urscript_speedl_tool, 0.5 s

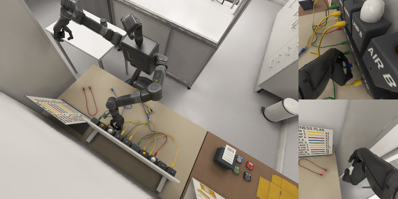R -482 703 745, 11 96 -25, -91 0 -41, 13, tips 17 27 106, 17 66 108, 6 44 74, -10 40 66, -21 39 59. L -166 1062 268, -39 86 -32, -85 -21 48, 2, tips 17 -35 106, 19 -57 108, 7 -45 62, -10 -42 56, -22 -42 51. Base. Camera 1105, 8 89 44, 100 -9 0

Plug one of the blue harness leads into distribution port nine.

speedl(in_tool([0.000, -0.001, 0.000, 0.00, 0.00, 0.00]), a=5) # right
rq_move(222) # right
set_thumb([0.000, 0.000, 0.000]) # right
set_index([0.000, 0.000, 0.000]) # right
set_middle([0.000, 0.000, 0.000]) # right
set_ring([0.000, 0.000, 0.000]) # right
set_little([0.000, 0.000, 0.000]) # right
speedl(in_tool([0.012, 0.003, 0.006, 0.00, 0.00, 0.00]), a=5) # left
rq_move(255) # left
set_thumb([0.000, 0.000, 0.000]) # left
set_index([0.000, 0.000, 0.000]) # left
set_middle([0.000, 0.000, 0.000]) # left
set_ring([0.000, 0.000, 0.000]) # left
set_little([0.000, 0.000, 0.000]) # left
set_base([-0.001, 0.000, 0.001])
